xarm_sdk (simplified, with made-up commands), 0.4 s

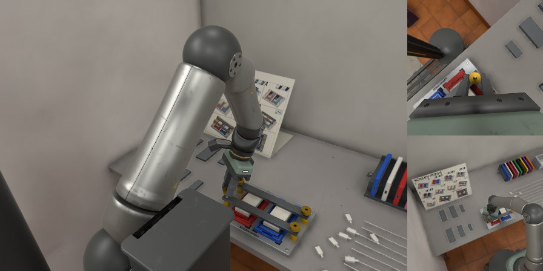R 108 -427 80, 18 25 -95, 81 -59 -1, 25. Camera -318 177 757, 54 -64 -55, -79 -62 -5
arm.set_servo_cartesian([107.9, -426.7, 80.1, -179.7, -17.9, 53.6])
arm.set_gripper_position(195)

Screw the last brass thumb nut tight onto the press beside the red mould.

arm.set_servo_cartesian([108.1, -426.7, 77.0, -179.7, -17.9, 53.5])
arm.set_gripper_position(161)
